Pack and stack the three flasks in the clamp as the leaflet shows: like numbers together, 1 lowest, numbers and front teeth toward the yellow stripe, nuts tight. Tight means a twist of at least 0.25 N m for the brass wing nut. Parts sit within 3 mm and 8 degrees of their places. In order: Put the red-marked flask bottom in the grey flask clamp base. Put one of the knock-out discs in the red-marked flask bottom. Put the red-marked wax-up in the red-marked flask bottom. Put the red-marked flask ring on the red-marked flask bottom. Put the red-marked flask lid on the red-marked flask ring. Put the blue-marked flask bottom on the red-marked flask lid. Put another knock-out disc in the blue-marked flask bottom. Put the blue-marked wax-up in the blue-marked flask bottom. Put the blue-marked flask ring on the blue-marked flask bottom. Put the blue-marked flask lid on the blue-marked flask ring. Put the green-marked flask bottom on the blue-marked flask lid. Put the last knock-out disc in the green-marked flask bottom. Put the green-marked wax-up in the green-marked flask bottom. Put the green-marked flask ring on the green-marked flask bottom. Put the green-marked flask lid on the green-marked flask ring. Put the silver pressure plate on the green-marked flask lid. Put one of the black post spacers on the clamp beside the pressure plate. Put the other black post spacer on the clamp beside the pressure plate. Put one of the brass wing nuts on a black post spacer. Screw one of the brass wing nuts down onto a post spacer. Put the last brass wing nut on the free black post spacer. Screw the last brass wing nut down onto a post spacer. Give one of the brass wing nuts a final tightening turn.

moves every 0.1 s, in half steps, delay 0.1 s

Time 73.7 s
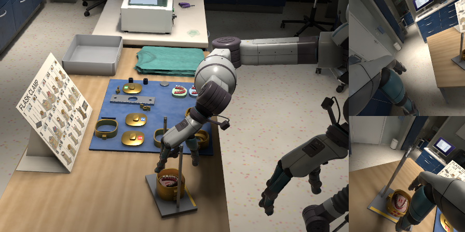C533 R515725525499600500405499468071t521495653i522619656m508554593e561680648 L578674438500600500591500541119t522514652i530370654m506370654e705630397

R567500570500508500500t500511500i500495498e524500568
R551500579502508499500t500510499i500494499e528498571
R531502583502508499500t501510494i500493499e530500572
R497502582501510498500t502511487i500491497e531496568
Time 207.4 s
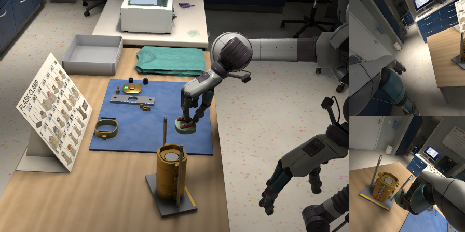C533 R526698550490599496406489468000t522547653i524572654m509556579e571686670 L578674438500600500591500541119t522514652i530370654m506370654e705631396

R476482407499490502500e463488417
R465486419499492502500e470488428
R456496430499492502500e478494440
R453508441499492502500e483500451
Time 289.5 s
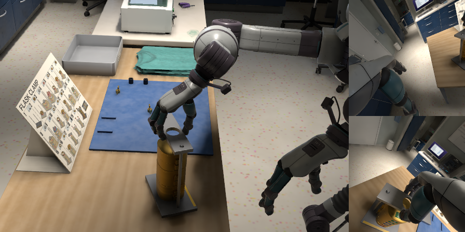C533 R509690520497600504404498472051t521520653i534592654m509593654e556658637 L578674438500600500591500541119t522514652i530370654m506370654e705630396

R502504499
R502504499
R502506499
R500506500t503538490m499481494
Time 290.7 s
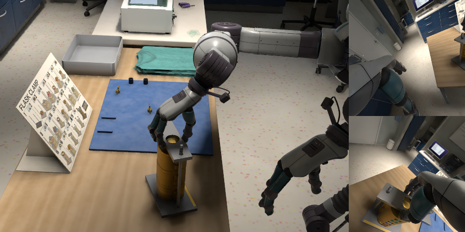C533 R509697520497600504404498471051t522520653i534592654m509593654e557661638 L578674438500600500591500541119t522514652i530370654m506370654e705630396

R502504499
R502504499
R502502499
hold
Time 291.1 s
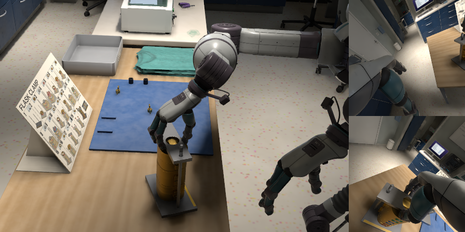C533 R509698520497600504404498471051t522520653i534592654m509593654e557662638 L578674438500600500591500541119t522514652i530370654m506370654e705630396

R500494500
hold
hold
hold
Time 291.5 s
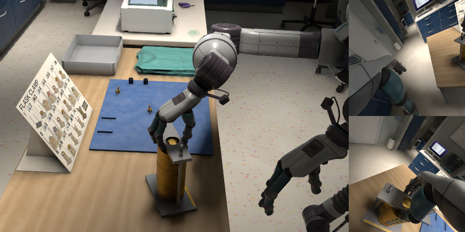C533 R509698520498600504404499471051t522520653i534592654m509593654e557662638 L578674438500600500591500541119t522514652i530370654m506370654e705630396

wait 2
R501500502t501521496i499490498m500489497
Rt500502500i500499500m500499500
Rt500499500i500501500m500501500
R502500499
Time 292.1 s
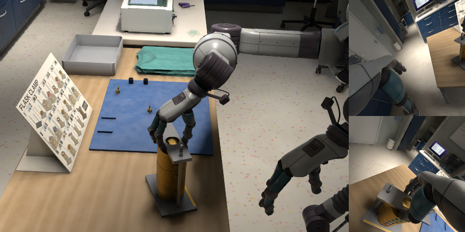C533 R509698520497600504404499471053t522520653i534592654m510594655e557662638 L578674438500600500591500541119t522514652i530370654m506370654e705630396

R502500499t500499500i500501500m500500499
Rm500501500
Rt500496500i500504500m500504500
Rt500494500i500507500m500507500
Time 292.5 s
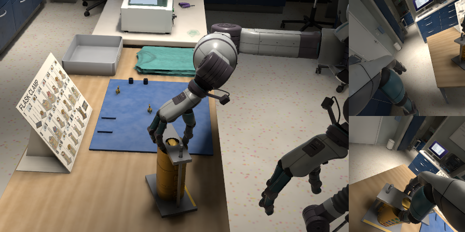C533 R509698520497600504404498471058t522517654i534595655m510596655e557662638 L578674438500600500591500541119t522514652i530370654m506370654e705630396

Rt500497500i500507500
Ri500503500m499502500
R500492500t500502500
R500476500498500499500
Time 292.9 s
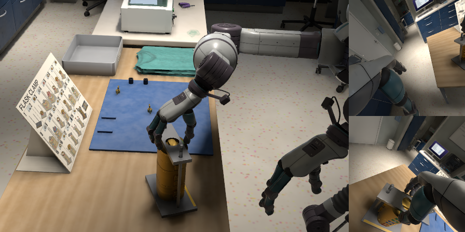C533 R509698520497600504404498471066t522514653i534601655m509601655e557662638 L578674438500600500591500541119t522514652i530370654m506370654e705630396

R500458500494500495500m500499500
R499450502494500495500
R499456502494500495500
R501476502
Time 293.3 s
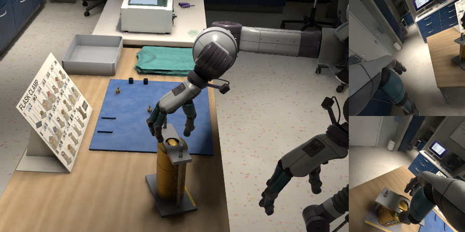C533 R509689520500600500404500471065t522515653i534601655m509600655e557659639 L578674438500600500591500541119t522514652i530370654m506370654e705630396

R500494500
hold
hold
hold
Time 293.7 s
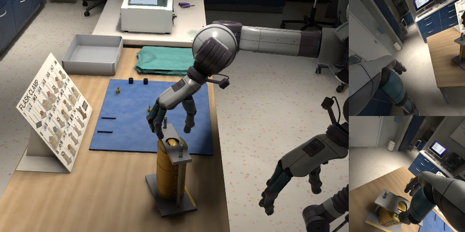C533 R509688520500600500404500471065t522515653i534601655m509600655e557659639 L578674438500600500591500541119t522514652i530370654m506370654e705630396

hold
hold
hold
R498500501
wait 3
R495486518t499503500i500497500m500497500e503486518
R491470540t499506500i500493500m500493500
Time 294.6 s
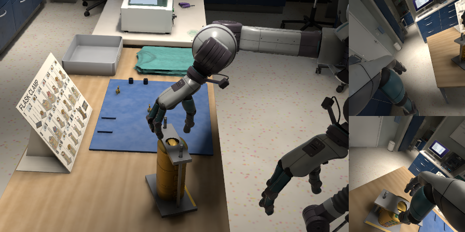C533 R509688520500600500404500471065t522515653i534601655m509600655e557659639 L578674438500600500591500541119t522514652i530370654m506370654e705630396

R487462569t499510500i500490500m500490500
R485466584t500511500i500489500m500489500
R483474591t500509500i500495500m500495500
R483482589t500503500i500495500m500496500e523494570
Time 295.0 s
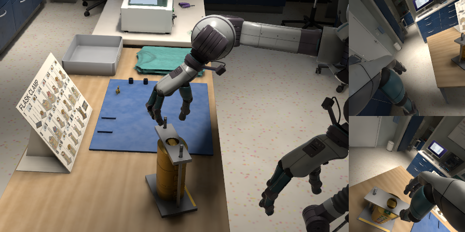C533 R506681534500600500404500471043t521526654i534590655m509589655e560657652 L578674438500600500591500541119t522514652i530370654m506370654e706630397

R483496591t500499500i500499500m500499500e529498575
R483504597502498499500t500504499i499496499m500496499e534506580
R483514603t500501500i500499500m500499500e536516579
R483526610t500505499i500498499m500498499e542522584
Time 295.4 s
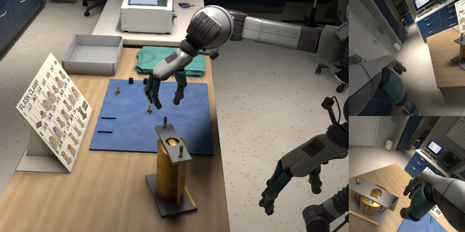C533 R502680553500600500404500470037t521529653i534586654m509586654e566658668 L578674438500600500591500541119t522514652i530370654m506370654e706630396

R483536610t501509498i500496499m500496499e546526582
R482534608t500501500i500500501m500501500e552522583
R484540607500500500500t500498501i500501501e552524576
R484538607m500503501e556522575
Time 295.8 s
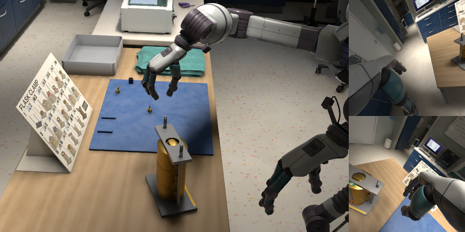C533 R499687576500600500405500470030t522534652i534585654m509584654e576662685 L578674438500600500591500541119t522514652i530370654m506370654e706630397

R485538609i500501500e556522569
R483534610t500499500e557516564
R483534611e555516559
R483534610e557510558
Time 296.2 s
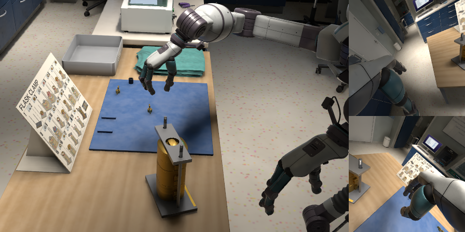C533 R496694595500600500405500470035t521530654i534586655m509587654e585666695 L578674438500600500591500541119t522514652i530370654m506370654e706630397

R483532610500498500500
R483530610
R485534609
R483534610
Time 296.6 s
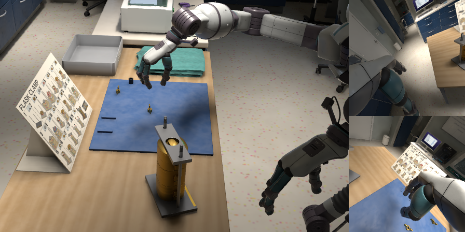C533 R492701620500600500405500469036t521530653i534586655m509587654e599669708 L578674438500600500591500541119t522514652i530370654m506370654e706630397

R483536611e548504536
R485534609e545500532
R487536608e542502529
R484538607e538508524
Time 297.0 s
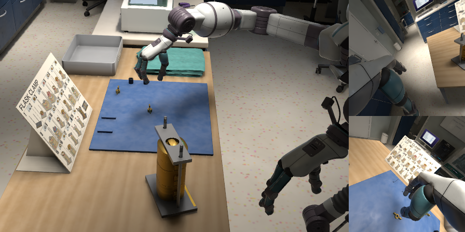C533 R488708643500600500405500469036t521530653i534586655m509587654e608670715 L578674438500600500591500541119t522514652i530370654m506370654e706630397

R483538610500500500500e533508519
R484538607e528504517
R485538609
R485534609501498502500
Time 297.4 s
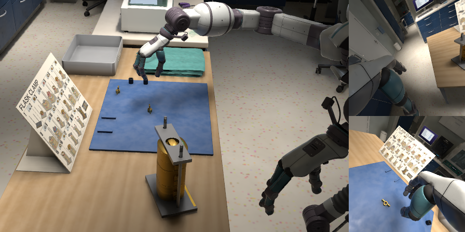C533 R485715662501600500405501469036t521530653i534586655m509587654e613671717 L578674438500600500591500541119t522514652i530370654m506370654e706630397

R483534610
R485534609
R485534609e502506501
R484536607e498502499
